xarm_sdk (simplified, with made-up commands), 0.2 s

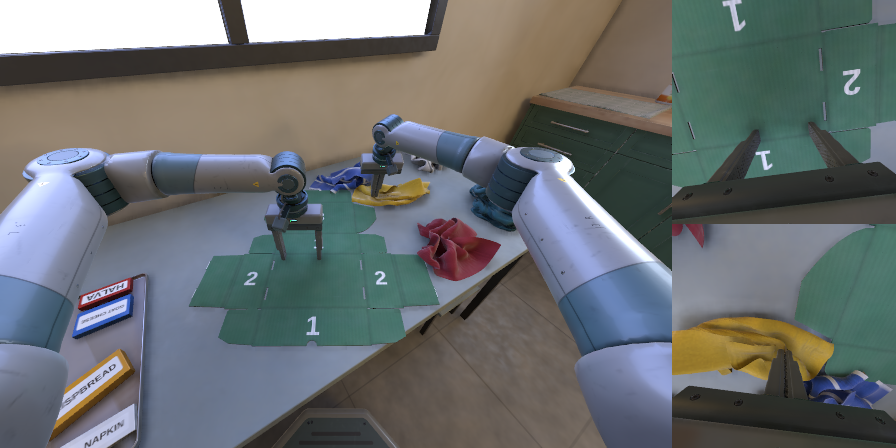R 828 -143 24, 26 0 -97, -1 100 0, 2. L 540 98 15, 0 0 -100, -1 100 0, 89. Base. Head 0 43. Camera 138 1 510, 73 0 -68, 0 -100 0
right.set_servo_cartesian([828.2, -142.8, 24.1, 179.9, 14.8, -179.6])
right.set_gripper_position(13)
left.set_servo_cartesian([539.9, 98.3, 14.9, 180.0, 0.2, -179.6])
left.set_gripper_position(589)
base.move(0.0, 0.0, 0.0)
head.move(0.0, 42.9)

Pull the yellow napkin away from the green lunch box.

right.set_servo_cartesian([829.4, -146.5, 27.9, 179.9, 14.8, -179.7])
right.set_gripper_position(3)
left.set_servo_cartesian([539.6, 97.3, 8.7, 180.0, 0.1, -179.6])
left.set_gripper_position(595)
base.move(0.1, 0.0, 0.0)
